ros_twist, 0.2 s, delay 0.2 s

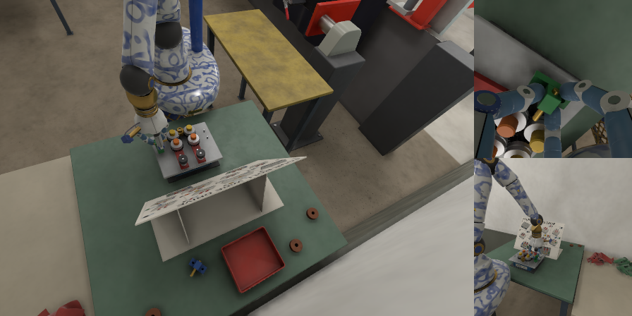R 357 -138 93, 1 0 -100, -100 -9 -1, 18, tips 0 -18 145, 16 7 146, -14 7 144. Base. Camera 823 -149 725, -42 31 -85, 42 90 12

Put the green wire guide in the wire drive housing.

twist: {linear: {x: 0.000, y: 0.000, z: 0.000}, angular: {x: 0.00, y: 0.00, z: 0.00}}
gripper: {position: 0.022}
thumb: {thumb_x: 0.000, thumb_y: 0.000, thumb_z: 0.000}
index: {index_x: 0.000, index_y: 0.000, index_z: 0.000}
middle: {middle_x: 0.000, middle_y: 0.000, middle_z: 0.000}
cmd_vel: {linear: {x: 0.000, y: 0.000}, angular: {z: 0.00}}
